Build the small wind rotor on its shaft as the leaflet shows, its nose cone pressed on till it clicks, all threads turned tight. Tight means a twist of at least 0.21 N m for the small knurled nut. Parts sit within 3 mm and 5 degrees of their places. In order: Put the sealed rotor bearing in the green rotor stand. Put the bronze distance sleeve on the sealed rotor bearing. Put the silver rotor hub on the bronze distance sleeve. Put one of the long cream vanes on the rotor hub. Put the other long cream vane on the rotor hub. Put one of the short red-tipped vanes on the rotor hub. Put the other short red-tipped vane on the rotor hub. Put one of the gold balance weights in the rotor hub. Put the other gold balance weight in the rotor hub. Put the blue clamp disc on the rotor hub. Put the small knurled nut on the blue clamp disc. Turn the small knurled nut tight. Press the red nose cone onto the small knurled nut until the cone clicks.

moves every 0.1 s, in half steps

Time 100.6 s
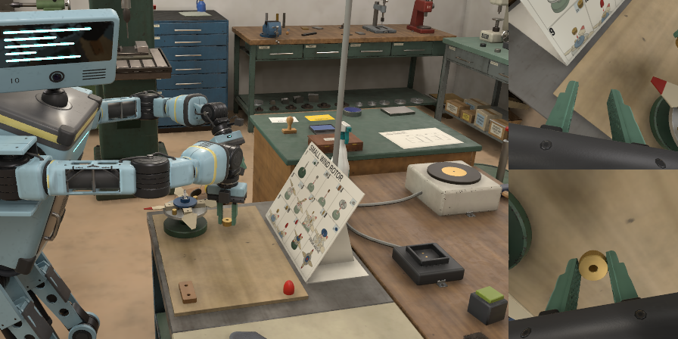C522 R484708657500600499599500485031e439644595 L494690713541577451423500436035e407655782

R430442546499448502500
R427444547499448502500
R423444548500450500500e496462513
R422446550500452500500e494462519
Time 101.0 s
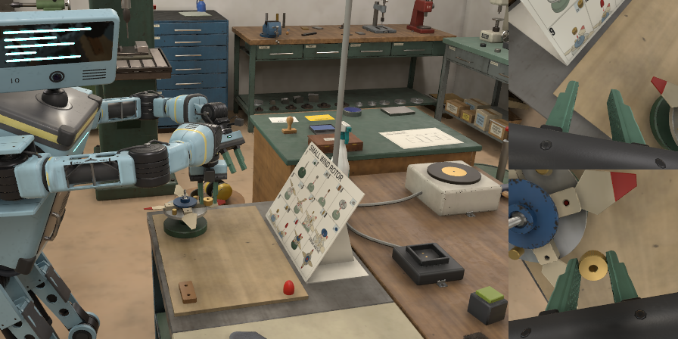C522 R468696667501600499597500523031e439636596 L494690713541577451423500436035e407656782

R422456550499456502500
R428468545499464502500
R445484536500478500500
R464500522500490500500
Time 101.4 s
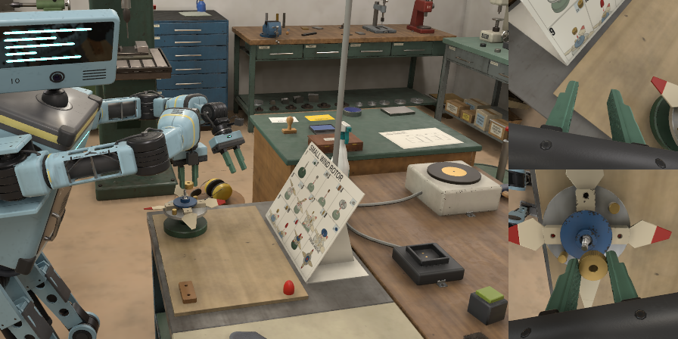C522 R454688677501600499588500548031e438632602 L494690713541577451423500436035e407656782

R483504509
hold
hold
hold
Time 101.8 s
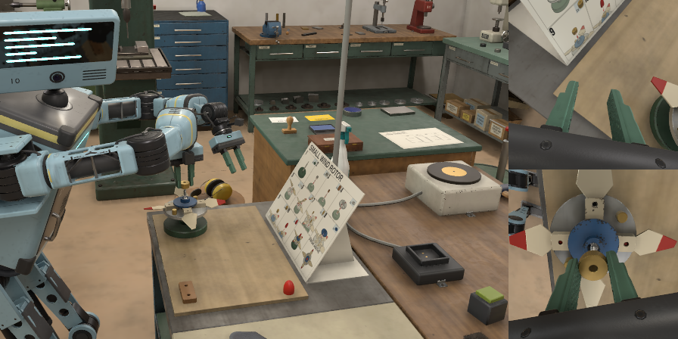C522 R452689678500600499587500549031e438632603 L494690713541577451423500436035e407656782

hold
R500504500
R500508500
R500510500
R500510500
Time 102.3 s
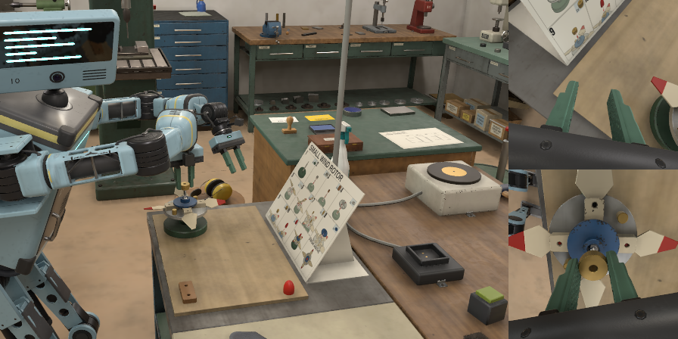C522 R452690678500600499587500549031e438633603 L494690713541577451423500436035e407656782

R500510500
R500510500
R500510500
R502512501
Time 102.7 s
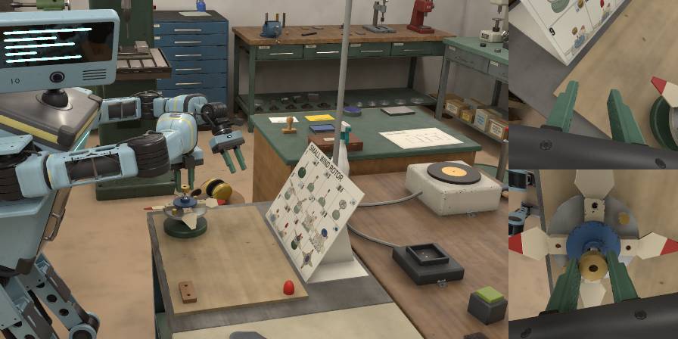C522 R452693678500600499587500549031e438634603 L494690713541577451423500436035e407656782

R502512501
R500510500
R500510500
R500510500
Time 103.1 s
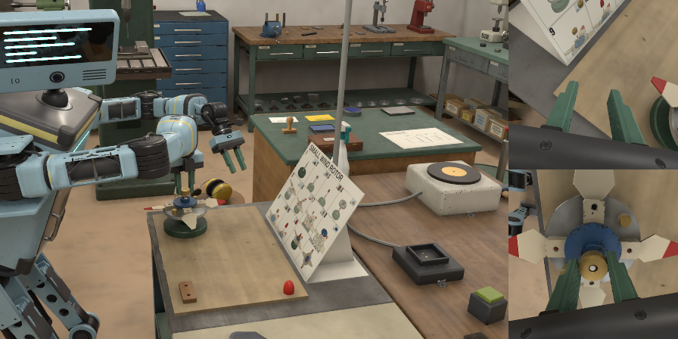C522 R452695678500600499587500549031e438635603 L494690713541577451423500436035e407656782

R500510500
R500510500
hold
hold
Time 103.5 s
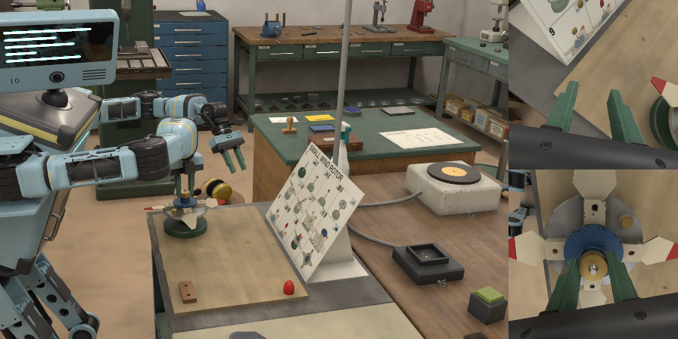C522 R452697678500600499587500549031e438636603 L494690713541577451423500436035e407656782

R502502501502542501500
R502504501502584501500
R502504501500602500500
R502504501500604500500
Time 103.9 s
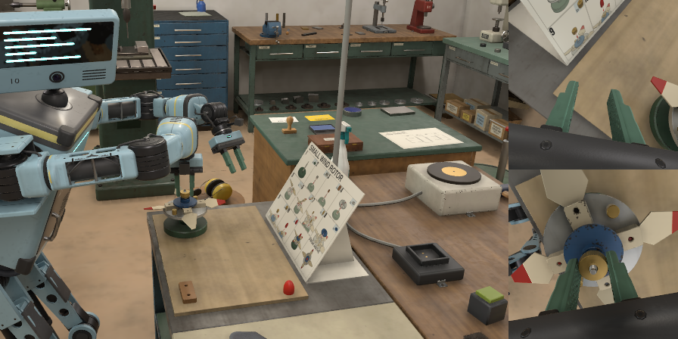C522 R452697678500600499600500502031e438636603 L494690713541577451423500436035e407656782

R502504501500604500500
R500502500500604500500e498486501
R500502500500602500500
R500502500500602500500
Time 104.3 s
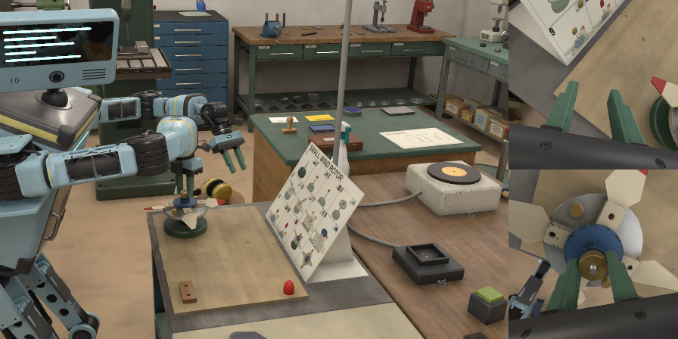C522 R452697678500600499574500432031e438633603 L494690713541577451423500436035e407655782

R500502500500602500500
R500504500500602500500
R500504500501602498500
R500504500500602500500
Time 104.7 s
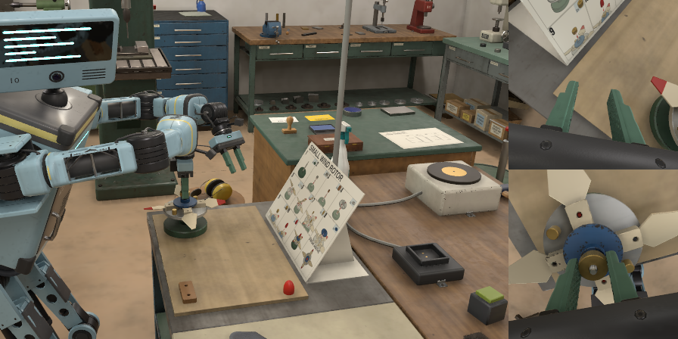C522 R452697678500600499506499400031e437631603 L494690713541577451423500436035e407655782

R500502500500602500500
R500502500500602500500e496482505
R500502500500602500500
R500502500500602500500
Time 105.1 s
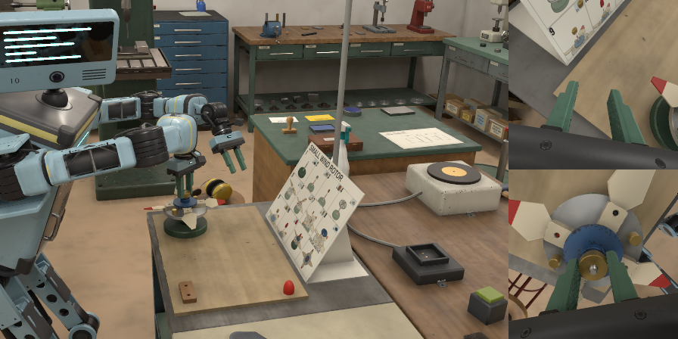C522 R452697678500600499435499424031e437628604 L494690713541577451423500436035e407656782

R502502501500602500500
R501502502501596498500
R501502502501560498500
hold
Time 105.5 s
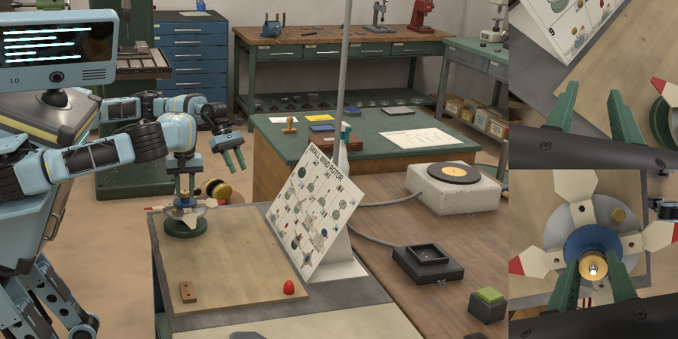C522 R452697678500600499403499477031e436626605 L494690713541577451423500436035e407656782

hold
R502502501500500500500
hold
R500500500
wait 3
R500500500500500500510
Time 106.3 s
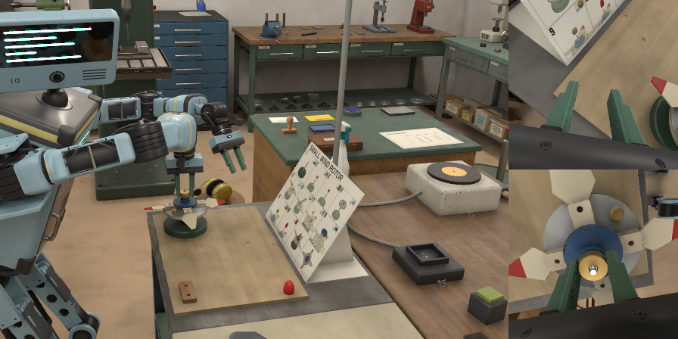C522 R452697678500600499402499478031e436625605 L494690713541577451423500436035e407656782

hold
hold
hold
R500500500500496500500
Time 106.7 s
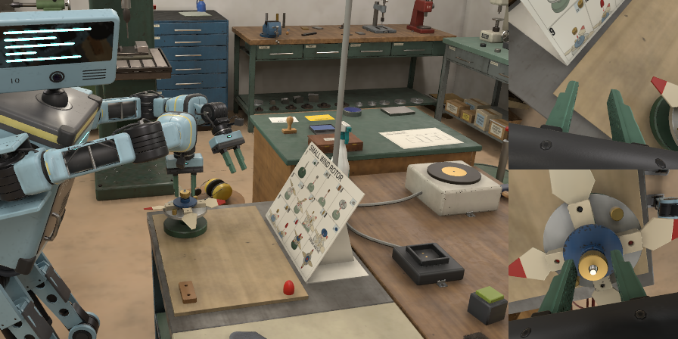C522 R452697678500600499402499479041e436625605 L494690713541577451423500436035e407656782

R502502501500462500500
R502504501500420500500
R500502500500400500500
R500500500500394500500
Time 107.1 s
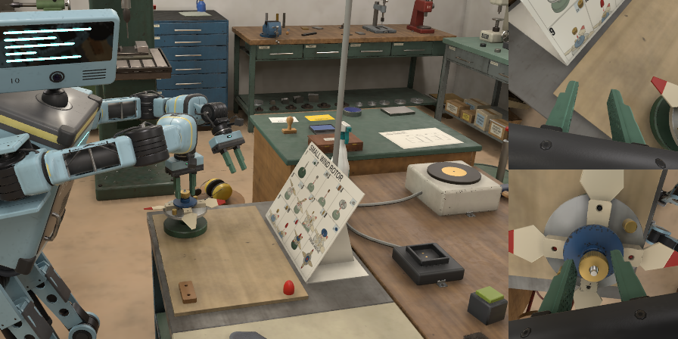C522 R452697678500600499424499435041e437628604 L494690713541577451423500436035e407656782

R500500500500392500500
R500500500500392500500
R500500500500392500500
R498502499500392500500
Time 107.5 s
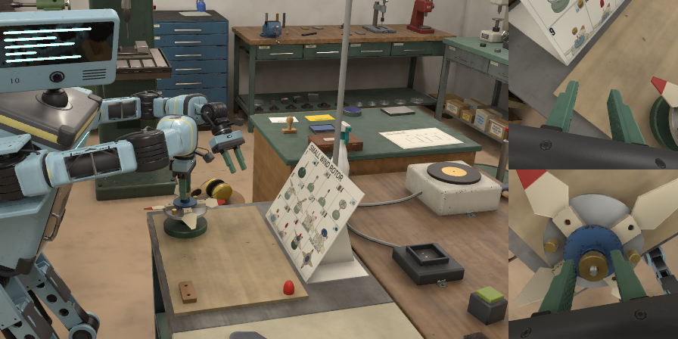C522 R452697678500600499494499400041e437631603 L494690713541577451423500436035e407656782

R500500500500392500500
R500500500500392500500
R499500502500392500500
R500500500500392500500
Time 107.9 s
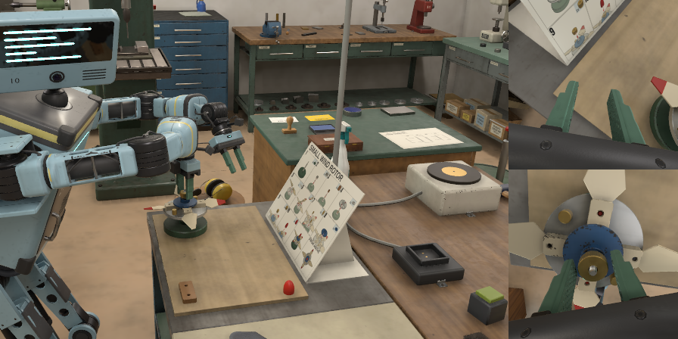C522 R452697678500600499568500427041e438634603 L494690713541577451423500436035e407656782

R500500500500392500500e500502500
R500500500500392500500
R500500500500394500500
R500502500500394500500
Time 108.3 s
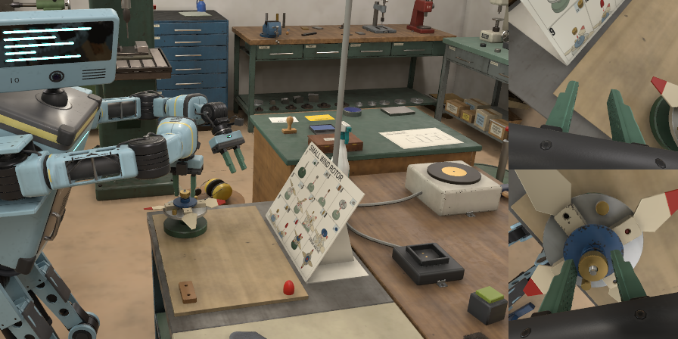C522 R452697678500600499600500498041e438635603 L494690713541577451423500436035e407655782

R500500500500392500500
R500500500500392500500
R500500500500392500500
R500500500500392500500
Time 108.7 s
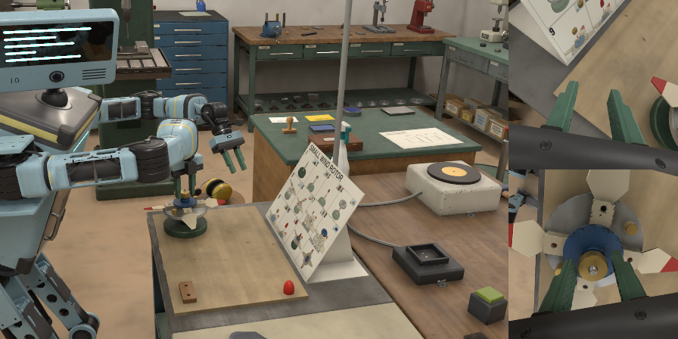C522 R452697678500600500570500571041e438637603 L494690713541577451423500436035e407655782

R500500500500392500500
R500500500500392500500
R500500500498392499500
R500500500498392499500
